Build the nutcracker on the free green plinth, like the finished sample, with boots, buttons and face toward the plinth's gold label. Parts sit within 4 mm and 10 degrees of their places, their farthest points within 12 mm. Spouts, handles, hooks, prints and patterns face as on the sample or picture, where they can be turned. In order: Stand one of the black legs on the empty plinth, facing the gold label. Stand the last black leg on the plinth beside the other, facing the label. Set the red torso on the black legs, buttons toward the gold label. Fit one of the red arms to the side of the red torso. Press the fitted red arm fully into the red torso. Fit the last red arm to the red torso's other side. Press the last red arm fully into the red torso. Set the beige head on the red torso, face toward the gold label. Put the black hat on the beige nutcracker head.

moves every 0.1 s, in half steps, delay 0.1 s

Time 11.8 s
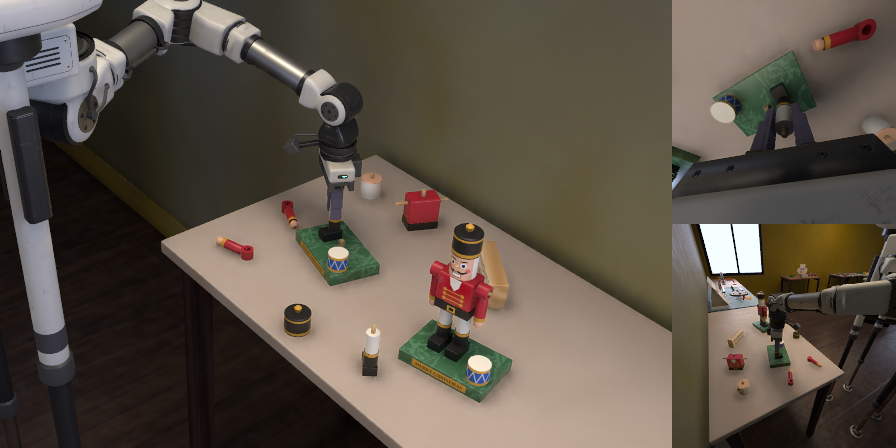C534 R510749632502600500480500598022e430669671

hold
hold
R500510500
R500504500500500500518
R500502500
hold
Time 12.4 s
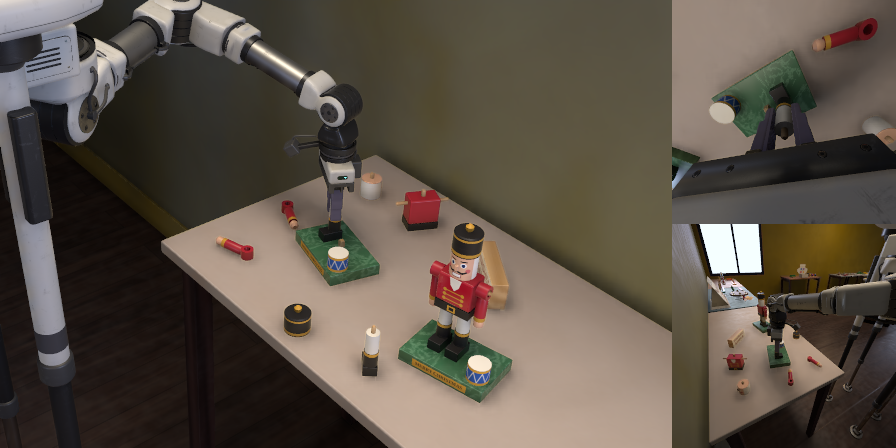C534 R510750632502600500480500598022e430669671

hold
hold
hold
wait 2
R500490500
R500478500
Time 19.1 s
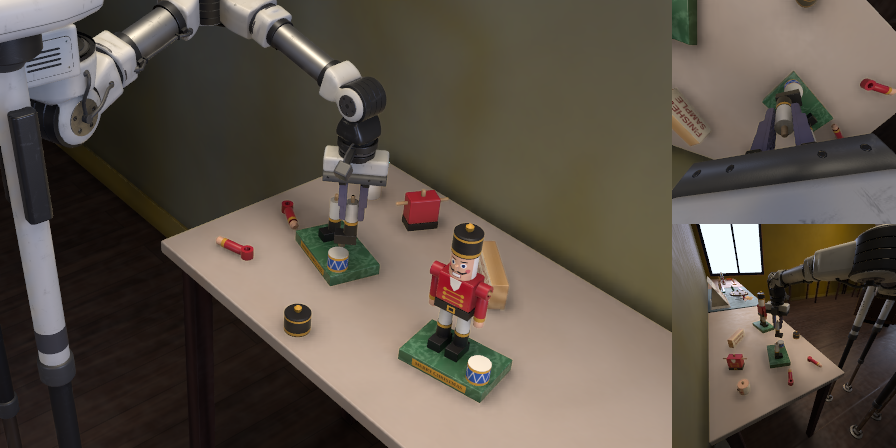C534 R516734609500600500400500498022e447653659

R485544576503438501500
R490542550503456501500
R496530528500472500500
R498514513500486500500
hold
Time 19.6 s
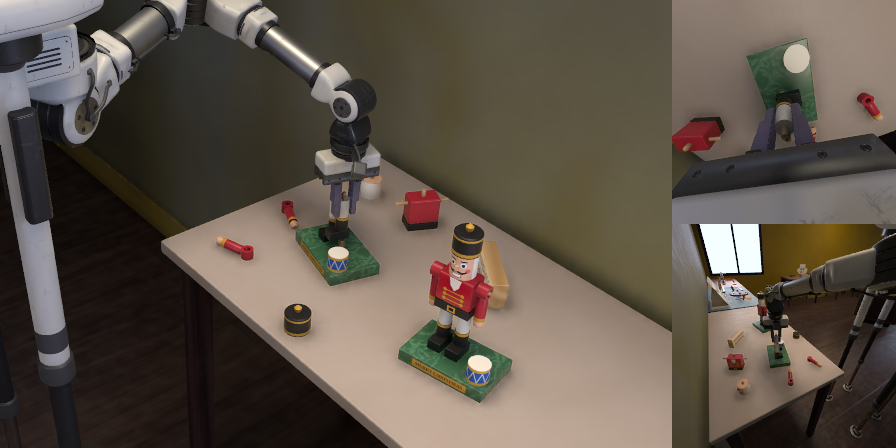C534 R514743624499600500410499456022e439656665

hold
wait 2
R502504499
R503508498
R503512498499500498500
R503514498
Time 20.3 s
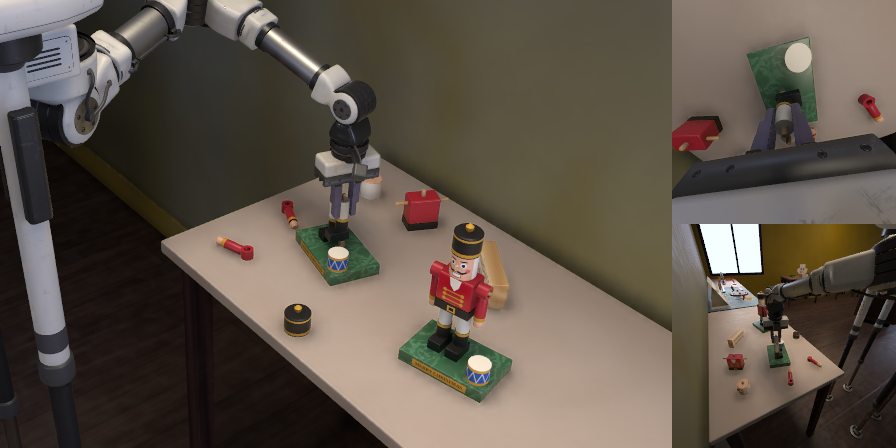C534 R514744624499600500410500456022e439657665

R502512499
R501510497
hold
hold
hold
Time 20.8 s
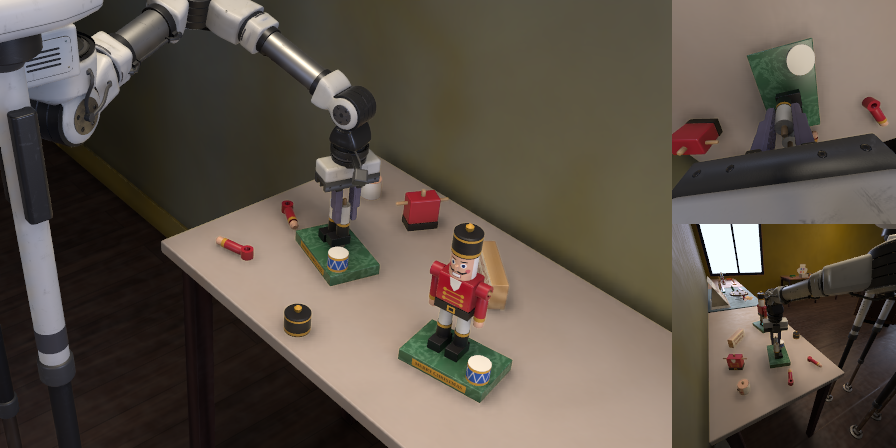C534 R514746624500600500410500456022e440658665

R500512500
R500522500500502500500
R500528500
R499532498500500500500
R499528498
hold
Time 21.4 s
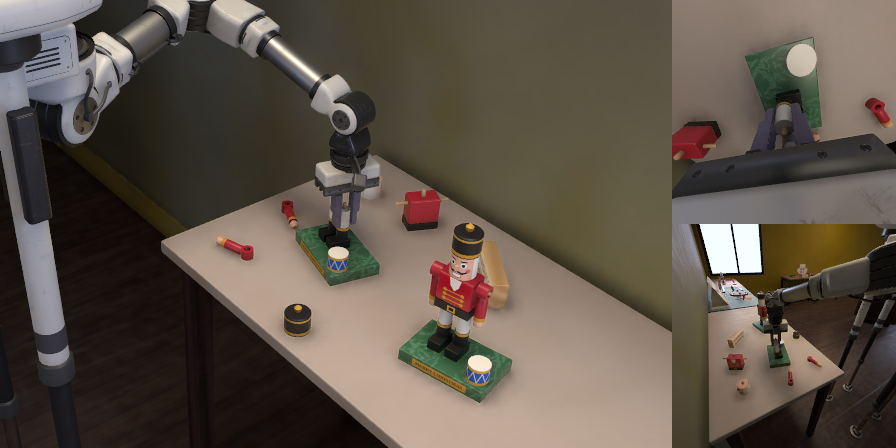C534 R515749624500600501410501456022e440659665

hold
R500510500500500500500
R499504498500500500518
hold
hold
hold
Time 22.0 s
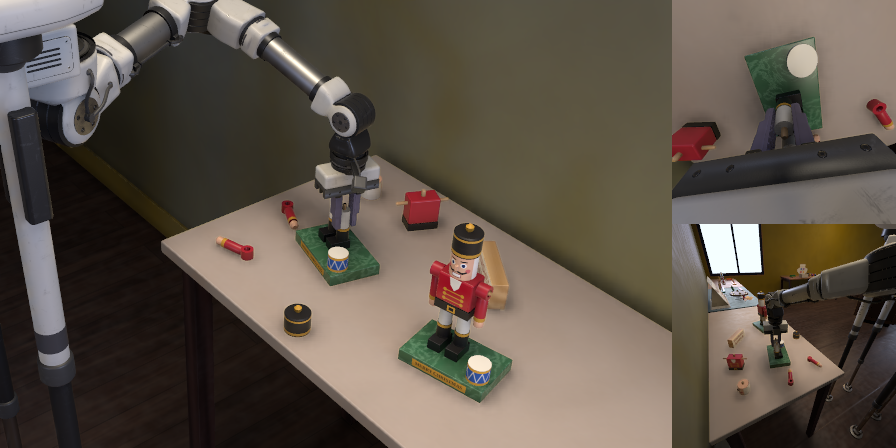C534 R515750624501600501410501456022e440660665

hold
R502500499
hold
hold
hold
R500490500
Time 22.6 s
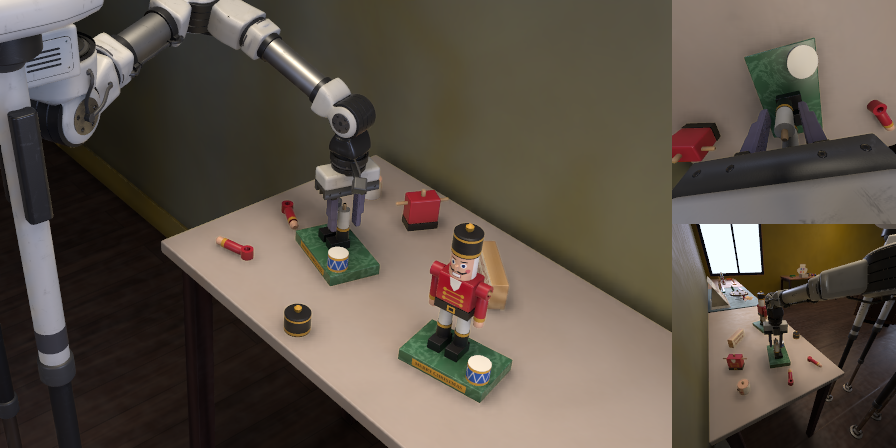C534 R515750623501600501410501456040e440660665

R500478500500500500503
R502458503500494500500
R510440508500484500508
R524428521500468500500
R541426534500452500508
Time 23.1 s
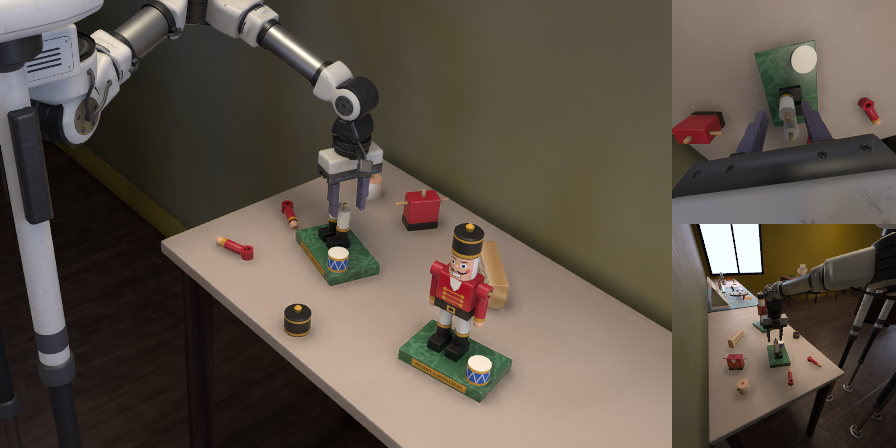C534 R516740625501600501414501449048e439655664

R560440550500438500500
R576460560500430500507
R585488568500426500500
R586510570500424500503
R585532568502424499500
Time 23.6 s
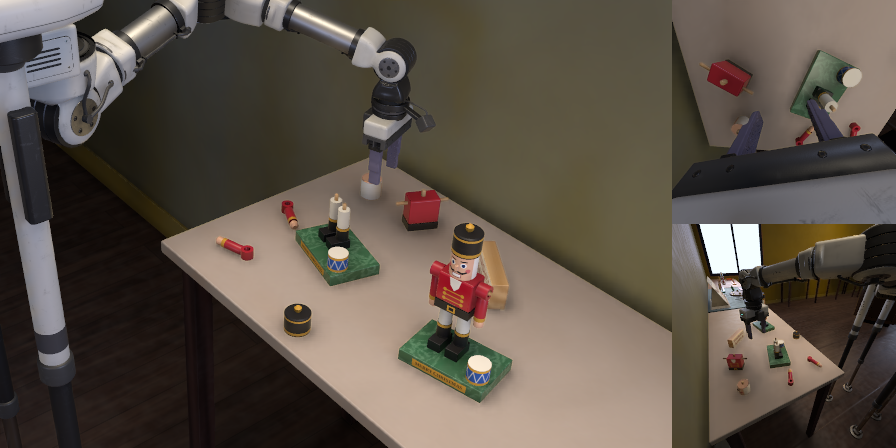C534 R534729639500600500458500409066e446652659

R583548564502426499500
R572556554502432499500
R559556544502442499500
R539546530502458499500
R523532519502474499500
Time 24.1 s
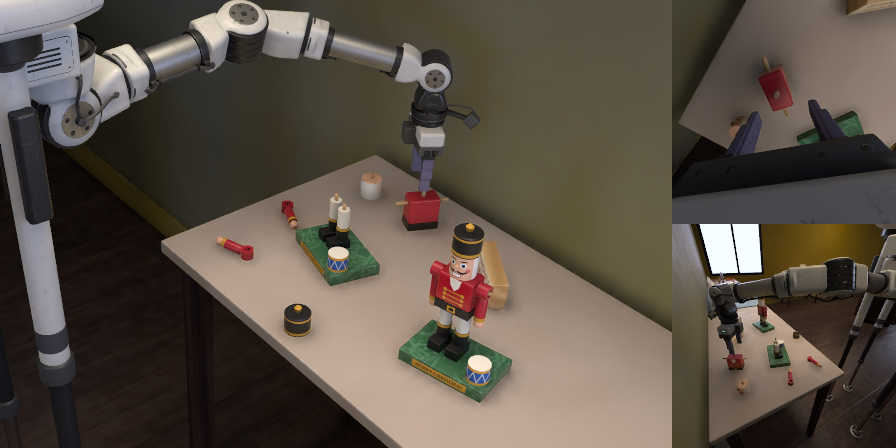C534 R553741653500600499518499402066e463666648

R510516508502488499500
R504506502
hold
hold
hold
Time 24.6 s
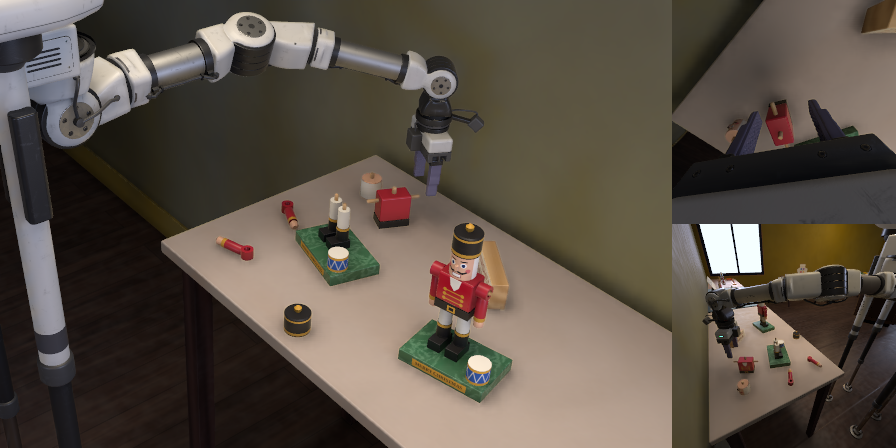C534 R555744655500600500526500403066e466670645

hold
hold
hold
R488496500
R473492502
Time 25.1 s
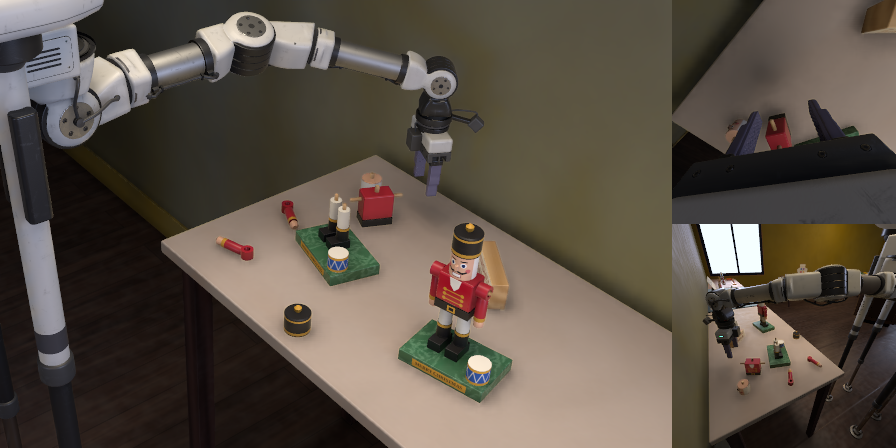C534 R554744655500600500525500403066e466670645

R448488506500498500500
R427488507500498500500
R416494508500498500500
R422504507500498500500e432462546
R444514503
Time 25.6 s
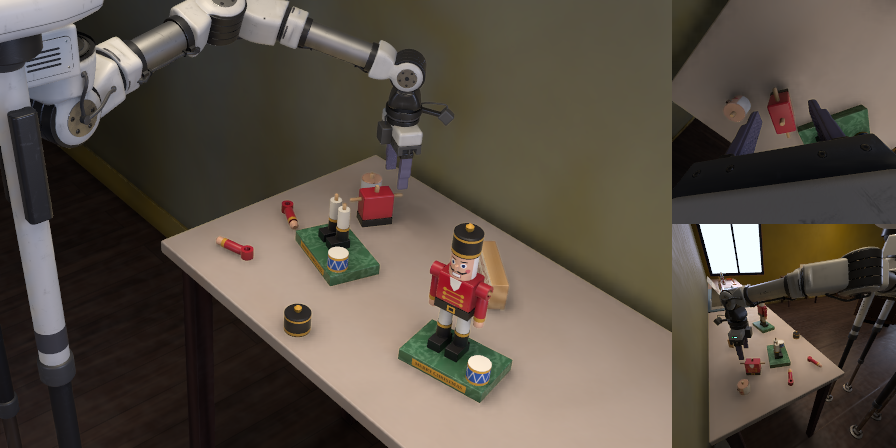C534 R538742656501600501527501404066e452662657

R466516502498498501500
R485512502
hold
R500500500
hold
hold
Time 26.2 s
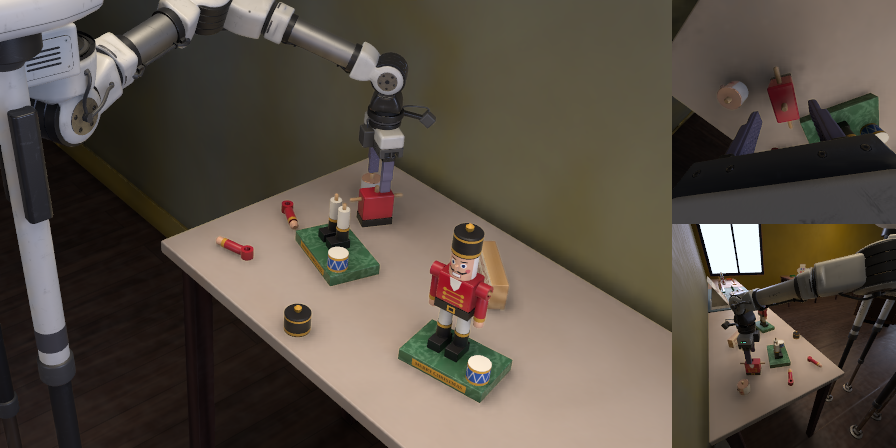C534 R532744657500600500528500404066e445659662

R500508500
R500518500
R500534500
R500548500
R500552500
R500546500
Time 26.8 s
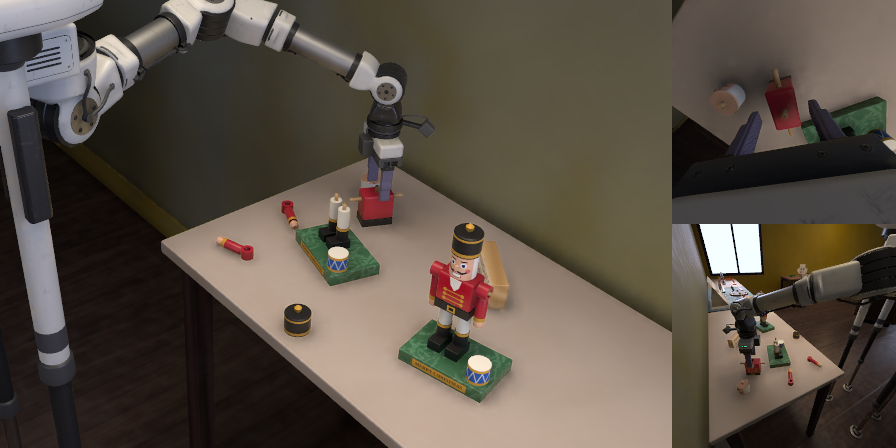C534 R532751657500600500528500404066e446663662

R500532500
R502518499
hold
R500502500
R500500500500500500460
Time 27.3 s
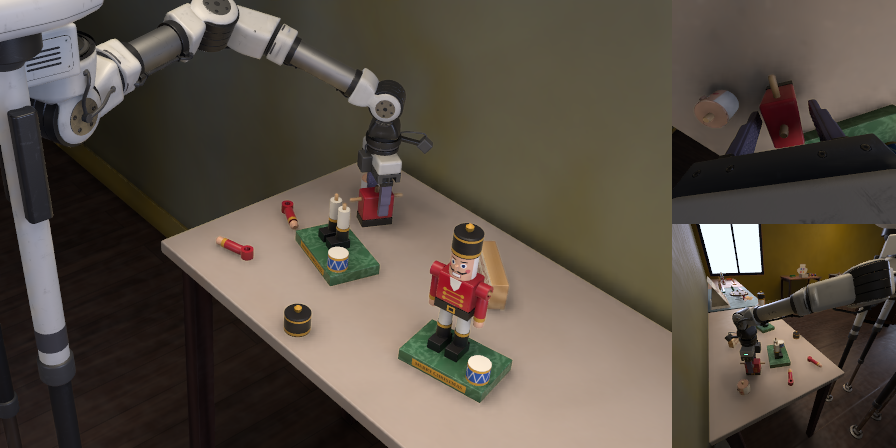C534 R532758657500600500528500404066e448667661

R500500500500500500460
R500500500500500500460
hold
R500500500500500500460
R500500500500500500461
hold
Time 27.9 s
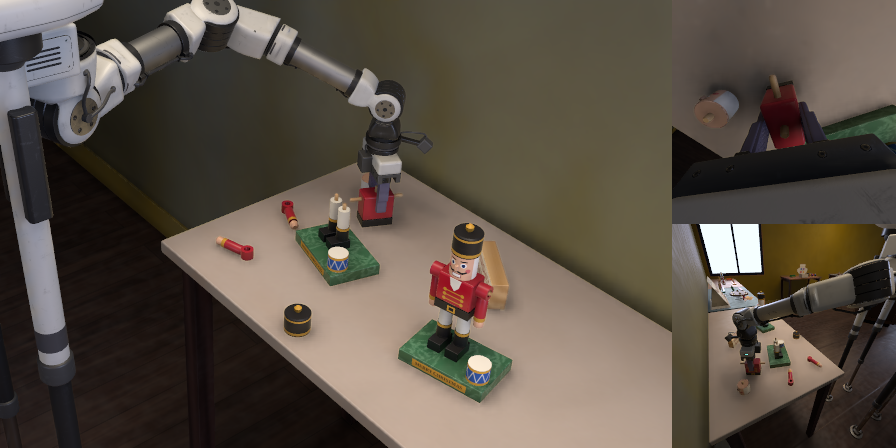C534 R532758657500600500528500404039e448667661

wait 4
R499490498500496500500
R496478498500488500500
R493460492500472500500
R489444486500456500500
R484428477500438500500
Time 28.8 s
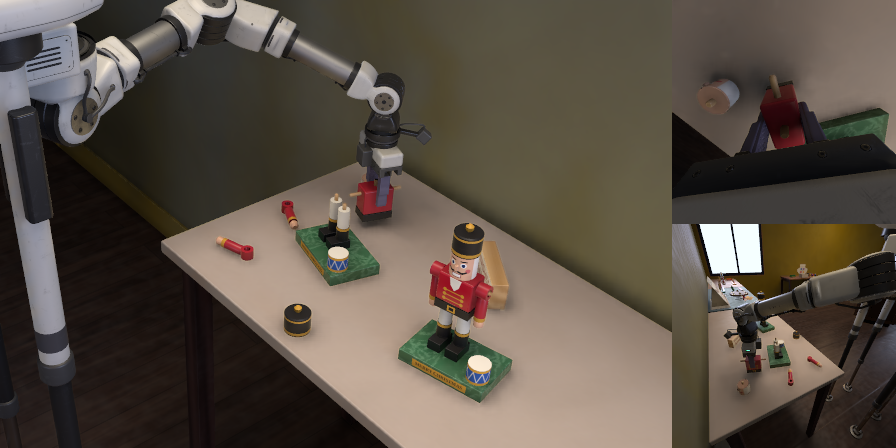C534 R531753656500600500541500409039e447664662

R478420471500426500500
R477418465500420500500
R476422461500416500500e474452499
R472428454499416503500e468484512
R469434449498416501500e468498517
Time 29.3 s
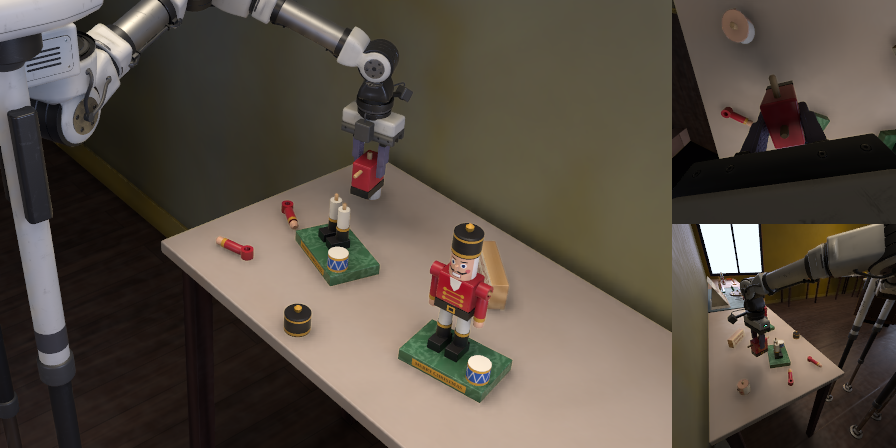C534 R525732647501600501590500456039e440648661

R466448443500416500500e472500515
R463466438500416500500e479510515
R464490440498424501500e486510511
R467506450498436501500
R477514465500454500500
